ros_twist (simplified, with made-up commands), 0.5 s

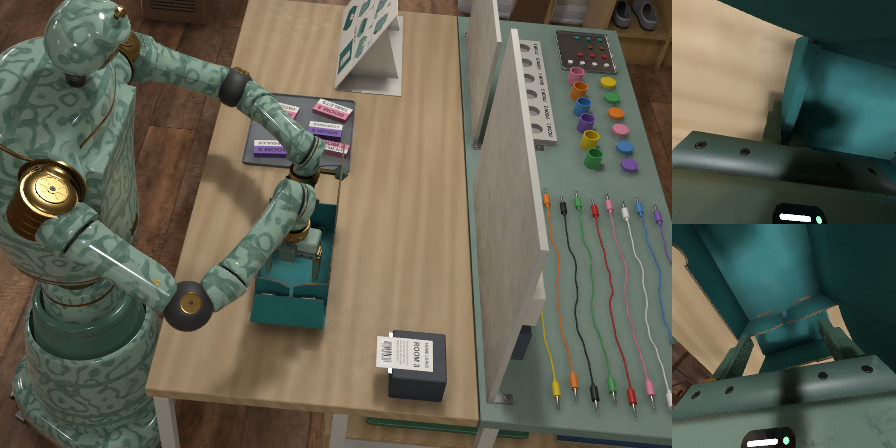R 518 -104 114, 1 0 -100, 99 -14 1, 90. L 520 139 35, 0 0 -100, -1 -100 0, 8. Base. Camera 611 -1272 1476, 0 70 -72, 100 7 6

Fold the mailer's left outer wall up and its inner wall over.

right_twist: {linear: {x: -0.004, y: -0.046, z: 0.070}, angular: {x: 0.20, y: 0.14, z: -1.62}}
right_gripper: {position: 0.110}
left_twist: {linear: {x: 0.000, y: 0.000, z: 0.000}, angular: {x: 0.00, y: 0.00, z: 0.00}}
left_gripper: {position: 0.004}
cmd_vel: {linear: {x: 0.000, y: 0.000}, angular: {z: 0.000}}
